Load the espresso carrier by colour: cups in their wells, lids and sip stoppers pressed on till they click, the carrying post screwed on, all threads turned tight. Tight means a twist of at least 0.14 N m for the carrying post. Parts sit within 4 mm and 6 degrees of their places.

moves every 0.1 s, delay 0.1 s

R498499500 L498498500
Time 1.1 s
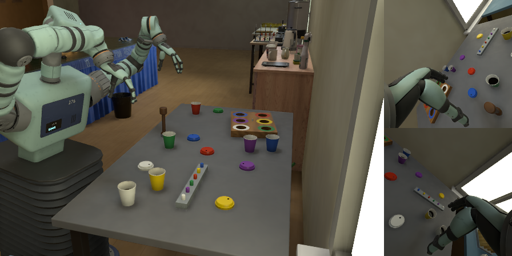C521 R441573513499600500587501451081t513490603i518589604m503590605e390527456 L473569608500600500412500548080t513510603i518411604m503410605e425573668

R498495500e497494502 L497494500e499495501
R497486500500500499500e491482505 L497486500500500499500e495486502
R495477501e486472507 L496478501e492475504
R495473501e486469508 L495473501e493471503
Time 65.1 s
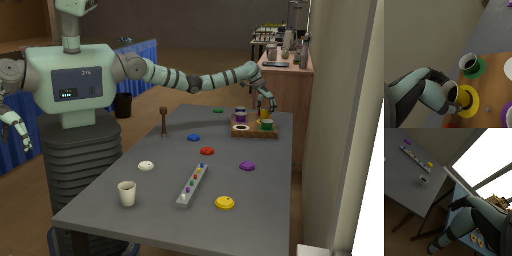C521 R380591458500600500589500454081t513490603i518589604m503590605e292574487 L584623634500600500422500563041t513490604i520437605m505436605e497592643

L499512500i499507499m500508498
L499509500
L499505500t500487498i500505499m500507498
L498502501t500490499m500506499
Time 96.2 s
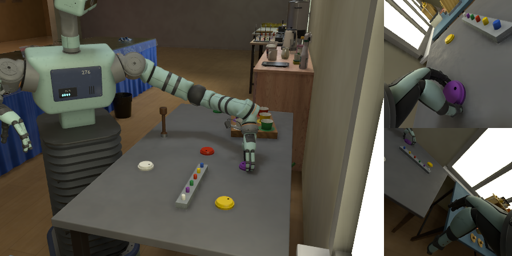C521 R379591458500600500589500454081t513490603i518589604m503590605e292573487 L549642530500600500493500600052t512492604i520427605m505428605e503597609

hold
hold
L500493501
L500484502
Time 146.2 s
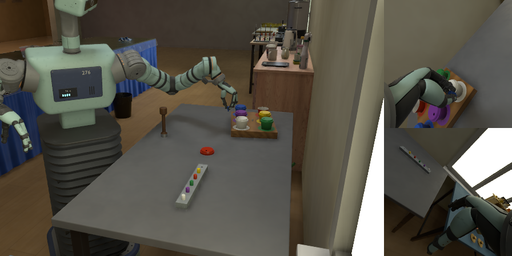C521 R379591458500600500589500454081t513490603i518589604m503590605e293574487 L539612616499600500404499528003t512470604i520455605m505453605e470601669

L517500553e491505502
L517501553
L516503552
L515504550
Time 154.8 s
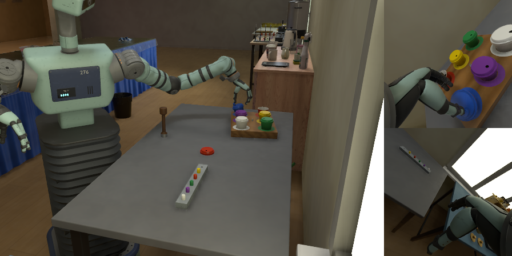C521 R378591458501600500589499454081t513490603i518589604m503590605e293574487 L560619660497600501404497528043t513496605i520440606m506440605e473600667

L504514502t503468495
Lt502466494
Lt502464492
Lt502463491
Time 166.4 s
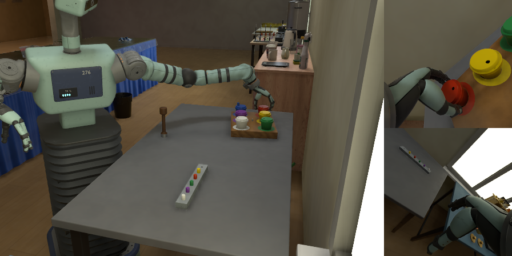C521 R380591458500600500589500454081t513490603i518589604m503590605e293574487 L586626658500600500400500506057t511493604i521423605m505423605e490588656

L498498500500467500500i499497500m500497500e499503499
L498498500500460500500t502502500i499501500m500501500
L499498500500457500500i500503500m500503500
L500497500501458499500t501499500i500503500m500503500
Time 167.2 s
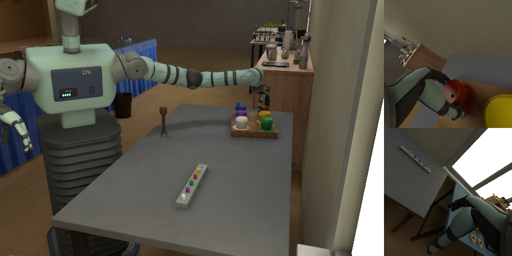C521 R380591458500600500589500454081t513490603i518589604m503590605e292574487 L586626658500600500443500418066t513500604i520422605m505422605e498587645

L498498501
hold
Lt500496500i500503500m500503500
L499498500t500491500i500509500m500509500
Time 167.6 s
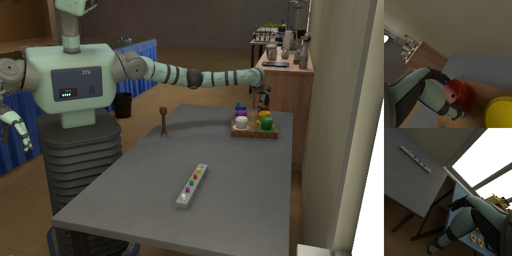C521 R380591458500600500589500454081t513490603i518589604m503590605e292574487 L586626658500600500444500417064t513499604i520422605m505422605e498587645

L499497500t500487500i500512500m500512500
L499498500t500497500i500501500m500501500
Lt500494500i500501500m499500500
Lt501488500i499504500m500502500
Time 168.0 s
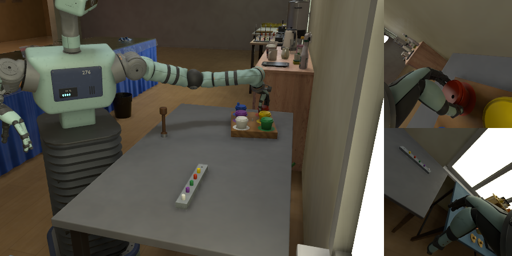C521 R380591458500600500589500454081t513490603i518589604m503590605e292574487 L586626658500600500444500417054t512494604i520427605m505428605e498587645

L498499501500502500500t501486499i499507500m500506499
L498499501500513500500
L499499500500525500500t501486499i499510500m500508499
L499499500499537500500
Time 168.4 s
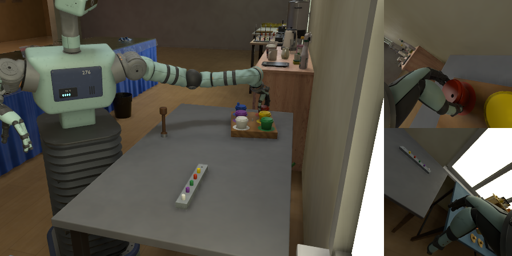C521 R380591458500600500589500454081t513490603i518589604m503590605e292574487 L586626658499600500433500426052t513492604i520427605m505428605e496588647

L498499500499546500500m500507499
L498498500500549500500
L499499500500548499500
L499499500499541499500
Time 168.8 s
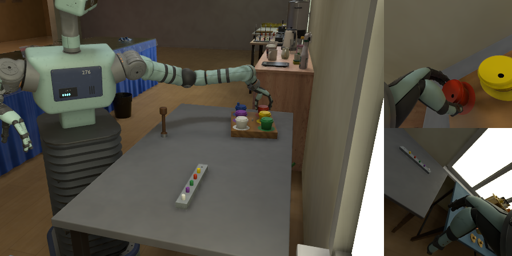C521 R379591459500600500589500454081t513490603i518589604m503590605e293574487 L586626658499600501401499485051t513492605i520427605m505428605e490588656

L499498500499532500500
L499499500500518500500
L499499500500506500500
hold
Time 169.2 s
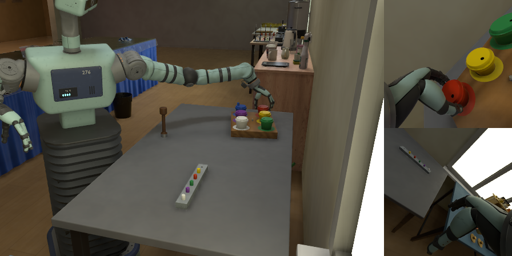C521 R380591458500600500589500454081t513490603i518589604m503590605e293574487 L586626658500600500403500524051t513492605i520427605m505428605e492587655

hold
L498498500t500490500i500507500m500505500
Lt500497500i500502500m500502500
Lt500501500i500499500m500499500
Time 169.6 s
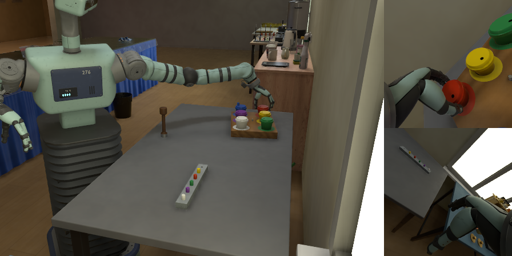C521 R380591458500600500589500454081t513490603i518589604m503590605e293574487 L586626658500600500403500524052t512493605i520427605m505428605e492587654

L499498501i500498500m500499500
Lt500501500i500498500m500498500
Lt500502500i500498500m500498500
Lt500507500i500495500m500494500
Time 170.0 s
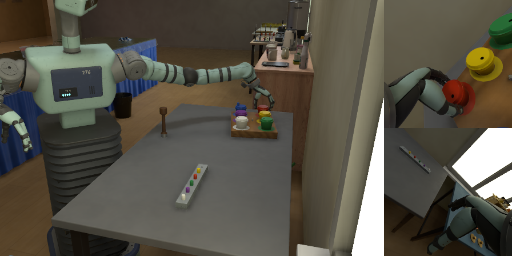C521 R380591458500600500589500454081t513490603i518589604m503590605e293574487 L586626658500600500403500524056t512494605i520425605m505426605e492586654

Lt501511500i500489500m500489500
Lt501511500m500490500
Li500496500
L498497500t500499500i500501500m501502500
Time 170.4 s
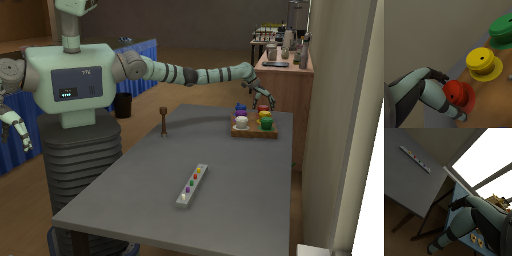C521 R380591458500600500589500454081t513490603i518589604m503590605e292574487 L586626658500600500403500524078t513506605i520414605m505416605e492586654

L498491500t500491500i500507500m501509500
L499484500t500488500i500510500m500512500
L498480499t500490499i500510499m500512500
L497479498t500490500i500510500m500512500
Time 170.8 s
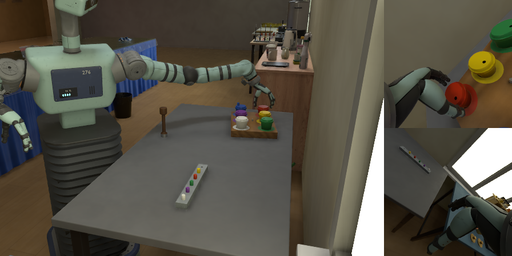C521 R380591458500600500589500454081t513490603i518589604m503590605e293574487 L586622658500600500403500524060t513497605i520423606m505425605e492585655

L493484490t500488500i500511500m500512500
L487492479t500489500i500512500m500505500
L480497468t500496500i500506500m500505500
L475498458t500497500i500505500m500503500
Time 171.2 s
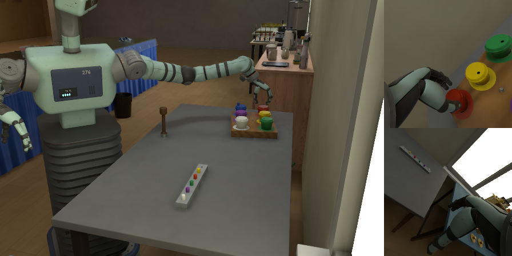C521 R380591458500600500589500454081t513490603i518589604m503590605e293574487 L582617651500600501403500524035t513484605i520437606m505437605e489585659

L473499453t500499500i500501500m500502500
L472499452t500494499i500504499m500503499
L472498452t499500500i500501500m500501500
L472499452t500495499i500503499m500503499e497506500
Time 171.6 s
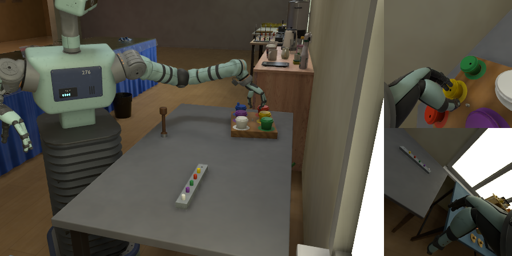C521 R380591458500600500589500454081t513490603i518589604m503590605e293574487 L571617630501600501403500523028t513481604i520440605m505440605e483590664

L472499452t500501500i500499500m500499500
L472498452i500499500
L472498452m500499501
L472498452t500501500
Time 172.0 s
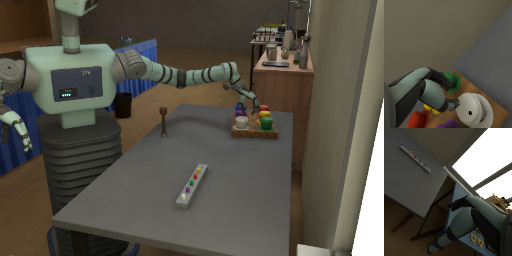C521 R380591458500600500589500454081t513490603i518589604m503590605e293574487 L559617609501600501403500523029t513481604i520440605m505440605e482591664

L472498452
L472498452
L473498452e520491480
L473498451e522490476
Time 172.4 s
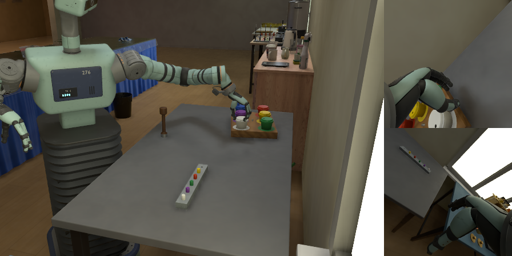C521 R379591458500600500589500454081t513490603i518589604m503590605e293574487 L547617588501600501403500523029t513482604i520440605m505440606e488588659

L472498451e523486474
L472498452e524483469
L473498453e524483463
L473498453e522488458
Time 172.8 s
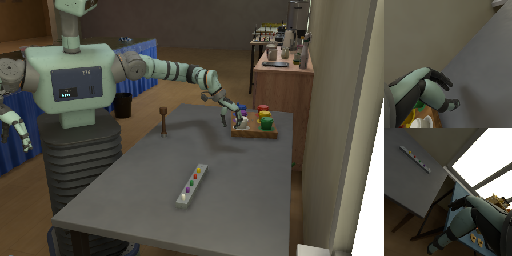C521 R379591458500600500589500454081t513490603i518589604m503590605e293574487 L535617566501600501403500523029t513482604i520440605m505440606e498582648

L473497453e518499454
L473497453e514510450
L473498452e510518446
L473498452e505520444
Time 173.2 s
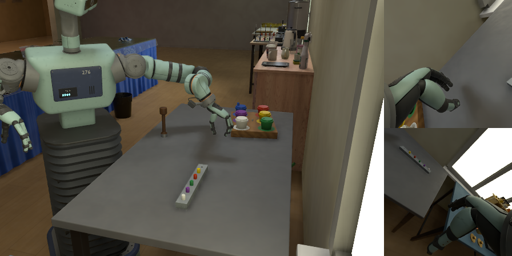C521 R379591458500600500589500454081t513490603i518589604m503590605e292574487 L523617545500600501403500523029t513482604i520440605m505440606e506580628

L472497452e501518443
L472498453e496515444
L474505456e492516448
L477513460e487518455
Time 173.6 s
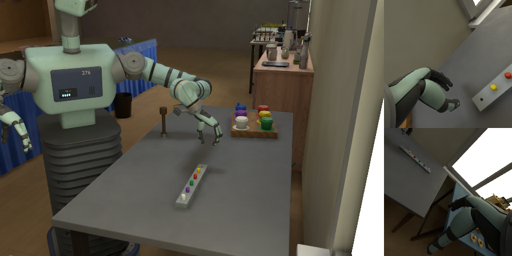C521 R379591458500600500589500454081t513490603i518589604m503590605e292574487 L511617524500600501403500523029t513482604i520440605m505440606e507588604

L481522469
L486525478
L492522488
L496513495
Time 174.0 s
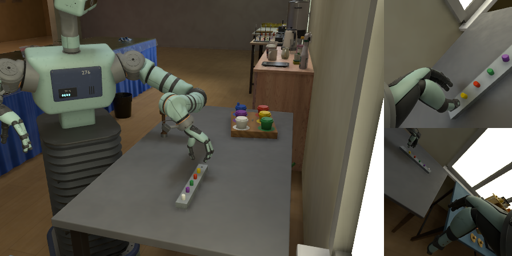C521 R379591458500600500589500454081t513490603i518589604m503590605e292574487 L504628511500600501403500524029t513482604i520440605m505440606e501595589

L498506500
hold
hold
hold
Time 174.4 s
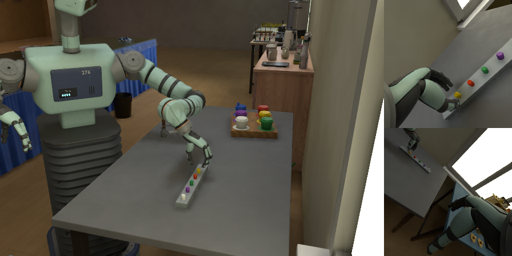C521 R379591458500600500589500454081t513490603i518589604m503590605e292574487 L503630510500600500403500524029t513482604i520440605m505440606e500598588

hold
hold
L501498501
L501498502
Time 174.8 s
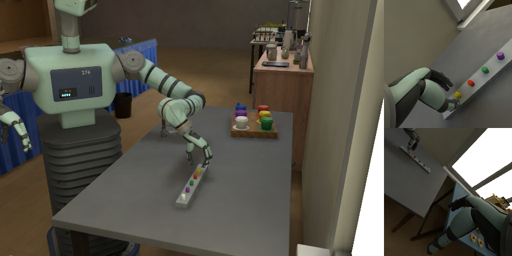C521 R379591458500600500589500454081t513490603i518589604m503590605e292574487 L503630510500600500403500524029t513482604i520440605m505440606e500598588

hold
hold
hold
L500506500t500496500i500504500m500505499
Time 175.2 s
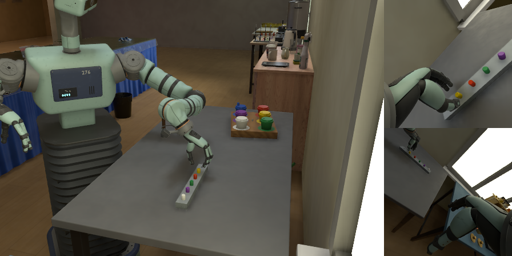C521 R379591458500600500589500454081t513490603i518589604m503590605e292574487 L504630510500600500403500524029t513482604i520440605m505440606e500598588

L500513500
L500512500t500496500i500504500m500505500
L500508500t500496500i500504500m500504500
Li500504500m500504500
